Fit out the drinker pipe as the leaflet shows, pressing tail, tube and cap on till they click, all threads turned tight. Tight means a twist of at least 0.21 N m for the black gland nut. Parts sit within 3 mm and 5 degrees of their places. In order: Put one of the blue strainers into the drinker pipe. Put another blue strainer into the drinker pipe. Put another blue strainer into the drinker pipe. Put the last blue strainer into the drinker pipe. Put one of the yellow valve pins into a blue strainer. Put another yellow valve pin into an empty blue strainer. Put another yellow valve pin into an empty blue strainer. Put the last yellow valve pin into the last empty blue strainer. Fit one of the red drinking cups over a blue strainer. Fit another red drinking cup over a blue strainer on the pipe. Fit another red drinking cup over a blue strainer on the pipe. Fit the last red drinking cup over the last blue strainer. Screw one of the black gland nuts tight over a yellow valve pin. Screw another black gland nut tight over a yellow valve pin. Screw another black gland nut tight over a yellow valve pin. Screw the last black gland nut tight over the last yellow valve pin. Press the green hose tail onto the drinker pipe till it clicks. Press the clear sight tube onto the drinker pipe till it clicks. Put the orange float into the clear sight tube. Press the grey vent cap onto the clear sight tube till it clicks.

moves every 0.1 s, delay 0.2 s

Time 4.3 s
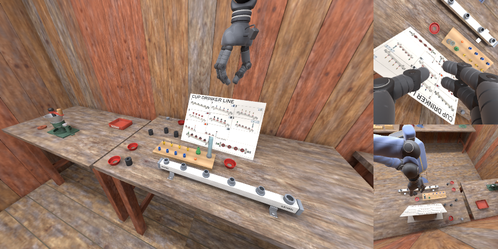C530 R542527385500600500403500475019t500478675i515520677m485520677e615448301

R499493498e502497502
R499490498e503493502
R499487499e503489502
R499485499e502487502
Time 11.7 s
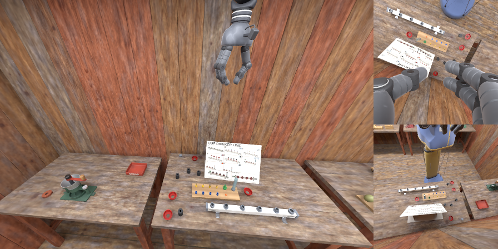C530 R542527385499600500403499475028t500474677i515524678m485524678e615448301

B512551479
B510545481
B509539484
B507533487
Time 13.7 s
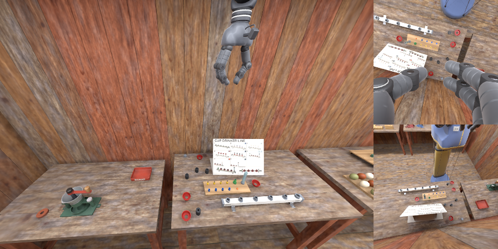C530 R542527385499600500403500475028t500474677i515524678m485524678e615448300

R502498498
R504498498501501501500
R506498498
R508498498501501501500e507502495
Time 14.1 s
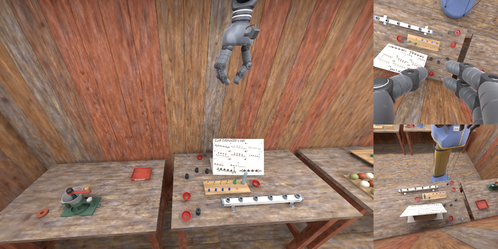C530 R543526385500600500403500475028t500474677i515524678m485524678e615448300

R508497498
R508496498501501501500
R509497498502502501500
R511498498502502501500e512503493
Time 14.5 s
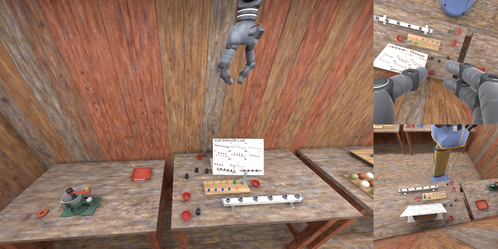C530 R546526385498600501403498477028t500474677i515524678m485524678e618449297

R513498498502501501500e511502491
R513497498501501501500e512504491
R515498498501502502500e514506492
R515497498502502502500e515506490
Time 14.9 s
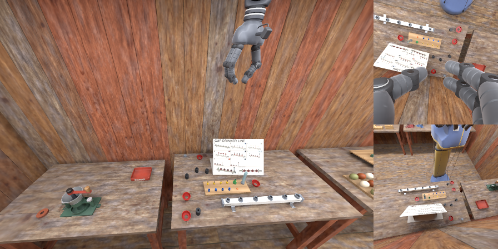C530 R552526385496600504402497479028t500474677i515524678m485524678e624450293

R516498498502502502500e516506489
R517499497502502502500e516507489
R518499497502502502500e517508489
R519499496502502502500e518509488
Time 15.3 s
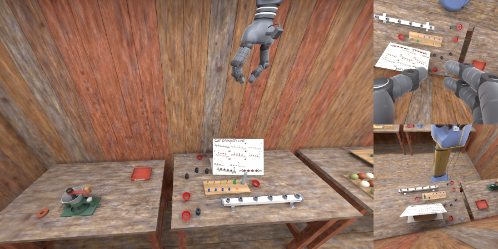C530 R558525385493600506402494481028t500474677i515524678m485524678e628452289

R519500496502503503500e519510487
R520501497502503503500e520511487
R520501497502502503500e519511487
R520502496502502503500e520512487
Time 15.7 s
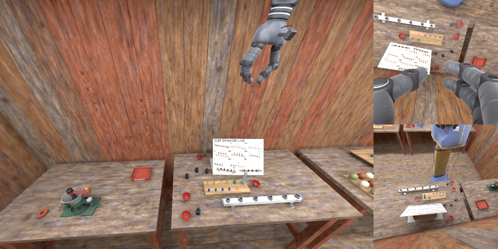C530 R566526385489599509402490485028t500474677i515524678m485524678e636455284

R520503496502502503500e521514486
R520504496502502503500e522515486
R520505495502502504500e522516486
R520505495502502504500e522517485
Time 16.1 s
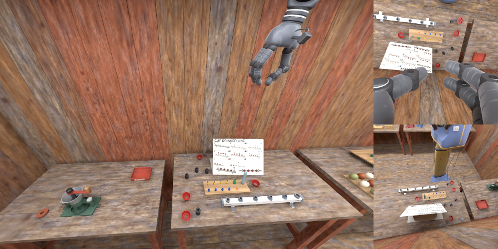C530 R576527385484598512402486487028t500474677i515524678m485524678e644460278

R520507495503502504500e522519486
R519508496502502504500e522520486
R517509496502502505500e522521487
R516510496502502505500e523522487
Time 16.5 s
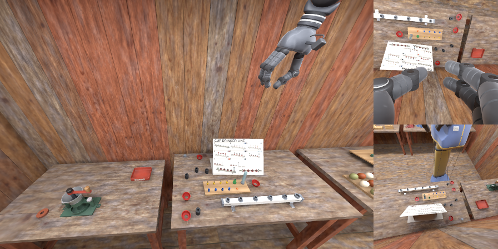C530 R585530384478596516403480490028t500474677i515524678m485524678e653467271

R516511496502501505500e523524487
R514512496502501505500e522525488
R513513496502501505500e522527489
R511514496502501506500e521528490
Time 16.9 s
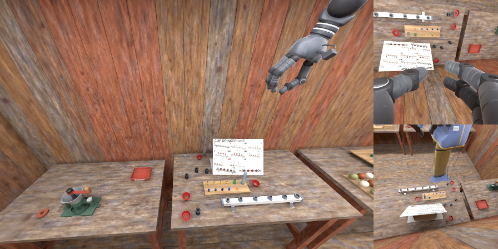C530 R592535383471594519404472491028t500474677i515524678m485524678e662475266

R510515497502501506500e521529490
R509517498502501506500e520530492
R508520499502501506500e519530493
R509525499501502505500e519532495
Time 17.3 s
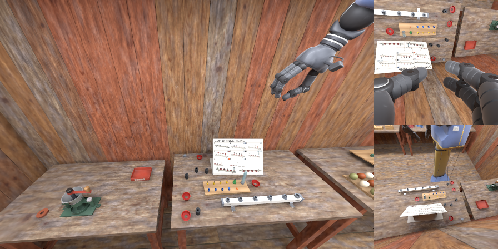C530 R597541383463590522407464492028t500474677i515524678m485524678e670486261

R511532500499504505500e518533497
R513541501497506505500e517534498
R513547501496507504500e517535499
R512546500496507503500e515533500
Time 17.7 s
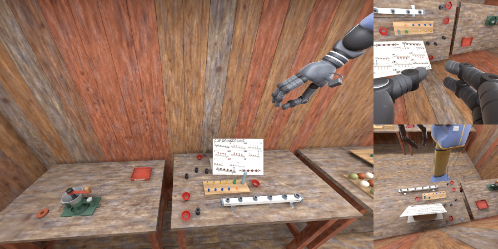C530 R603555384455586523411455496028t500474677i515524678m485524678e680503259

R509541499497506503500e513532500
R507533497497505503500e511529499
R504528496497504502500e509525500
R503525497498503502500e508525501
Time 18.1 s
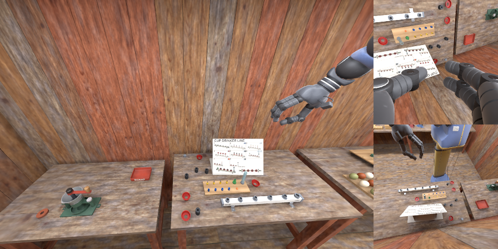C530 R608575384452585523414450507028t500474677i515524678m485524678e685517259

R500524498498502502500e508526503
R499523498498502502500e506524504
R497523498498501502500e505523505
R496523498498501502500e505525506
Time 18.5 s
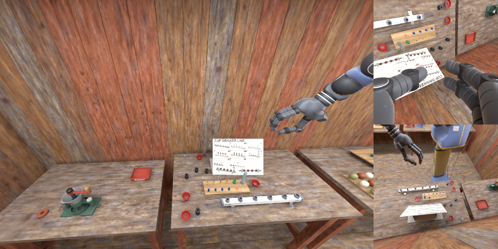C530 R609585384450584522416447512028t500474677i515524678m485524678e688526260

R494523499497501502500e505525508
R492523499497500502500e504523509
R490523499497500502500e503522510
R489521499498500501500e502521510
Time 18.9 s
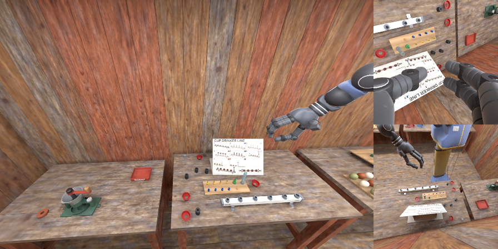C530 R608596384448583520418445515028t500474677i515524678m485524678e690536263

R487521500498500501500e502520510
R486520500498499501500e501519512
R485520500497499501500e499519516
R485519500497499500500e499517516
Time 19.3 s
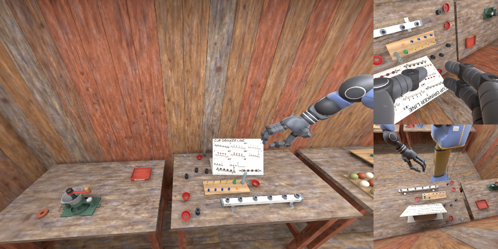C530 R603607384445582516420443517028t500474677i515524678m485524678e691548269

R484519500498498500500e499517515
R482517500498498500500e498515516
R482516501498498500500e498514517
R481516500498498499500e498512517
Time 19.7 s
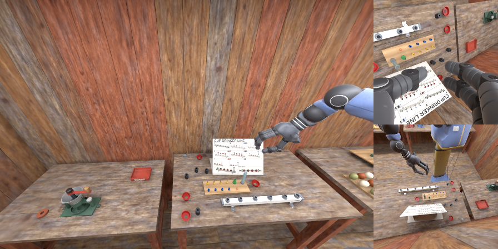C530 R597615384444582512420443517028t500474677i515524678m485524678e691554274

R482515500498497499500e497510518
R481515500498497499500e496510519
R482513500499497499500e496509518
R482512500499497498500
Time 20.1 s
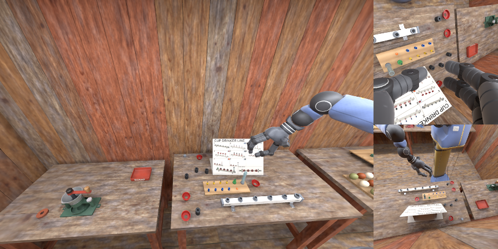C530 R590623385444583507419444516028t500474677i515524678m485524678e690559282

R482510500499498498500
R482511499499497497500
R483510499499497497500
R484509500499497497500
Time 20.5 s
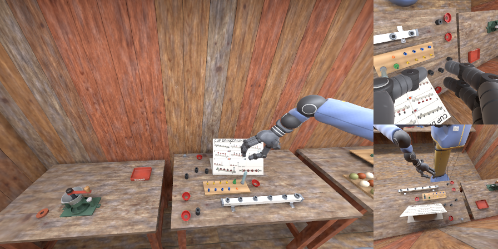C530 R582629385446584503417446514028t500474677i515524678m485524678e687562290

R485508500499497497500
R485507499499497497500
R486506499499497496500
R487506499499497496500
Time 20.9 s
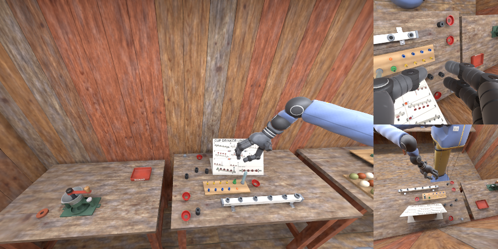C530 R576633386450586500414450511028t500474677i515524678m485524678e684565299

R488505500500497496500
R490505500500497496500
R490504499500497496500
R491503499500497495500e494488513
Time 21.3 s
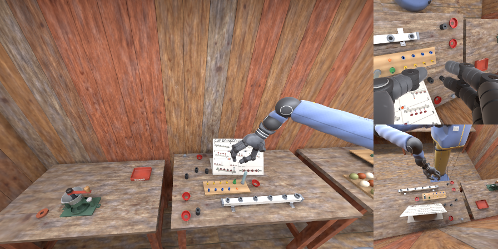C530 R571637386454589497411455508028t500474677i515524678m485524678e681568307

R492503499500497495500e495471512
R493502500500497494500e494459513
R493504500500497493500e492463516
R495503501500497492500e491463517
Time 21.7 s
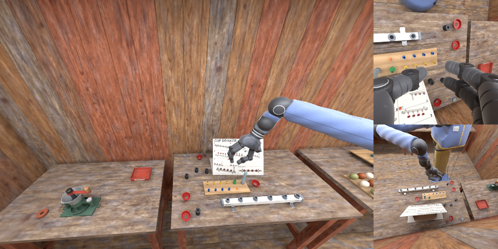C530 R568639386459591495409459504028t500474677i515524678m485524678e678565313

R496500502501497491500e489463518
R497502501501497491500e488469518
R499500501501497491500
R500500501501497492500e490479514
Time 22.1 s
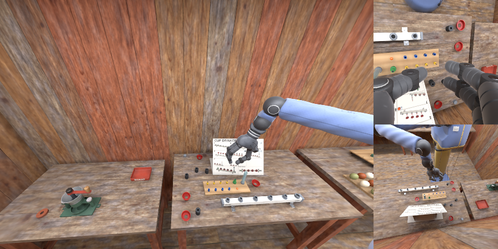C530 R566640386465593494406465502028t500474677i515524678m485524678e674555318

R501500500501498494500
R501498500501499495500e494488507
R502498500501499495500
R502498501501498495500e493489508
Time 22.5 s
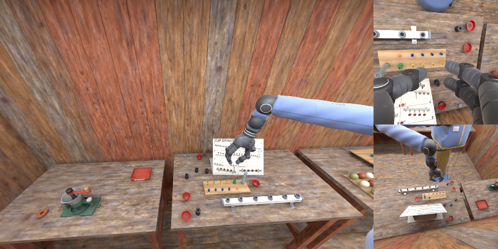C530 R567641387475597494403475498028t500474677i515524678m485524678e671548323

R502498500501498495500
R502497500501499495500e495488505
R503497500501499496500
R503496501501499496500e496489503
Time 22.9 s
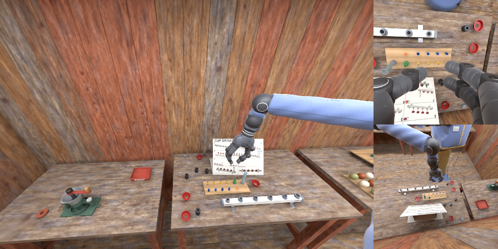C530 R568641388482598495402481495028t500474677i515524678m485524678e668543326

R504497500501500496500e495488503
R503497500501500496500e496490503
R503496500501499496500e496491503
R504496500501499496500e497492502
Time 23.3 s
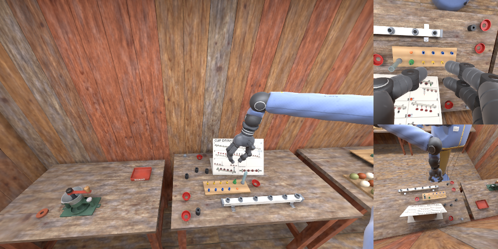C530 R570640389487599496401486495028t500474677i515524678m485524678e666539327

R504496500501500496500e497493502
R504496500501500497500e497493501
R503496500501500497500e498494501
R503497499501500497500e498495501
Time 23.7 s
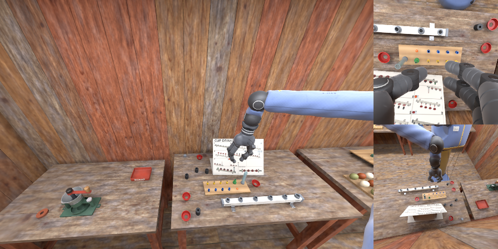C530 R572639390492600498401492494028t500474677i515524678m485524678e665535328

R503497500501500497500e498495501
R503496500e498496500
R503496499500499498500e499496500
R502497499501499498500e499497500
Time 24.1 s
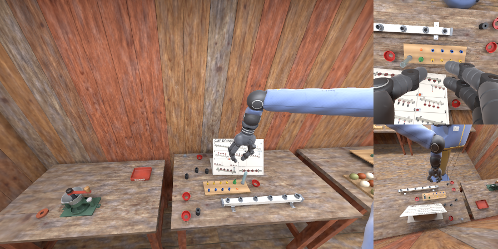C530 R575638390496600499400496494028t500474677i515524678m485524678e663531329

R502497499501500498500e499498500
Re499498500
R501498499500500499500
R500498499500500499500
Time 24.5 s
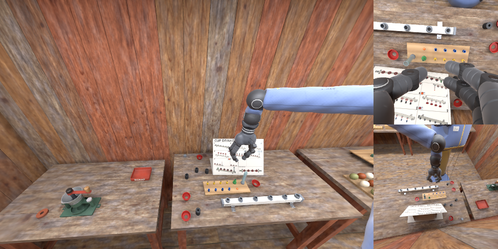C530 R576638391498600500400498493028t500474677i515524678m485524678e663529329

R500497499
hold
hold
R499500498
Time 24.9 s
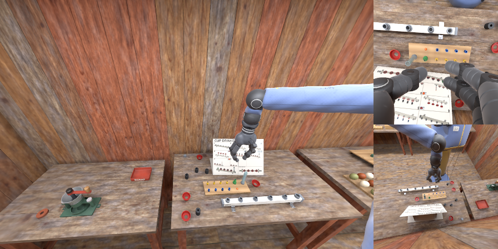C530 R577638391500600500400500493028t500474677i515524678m485524678e662529329

R499507498
R499517499
R499529499
R499540499e497513508
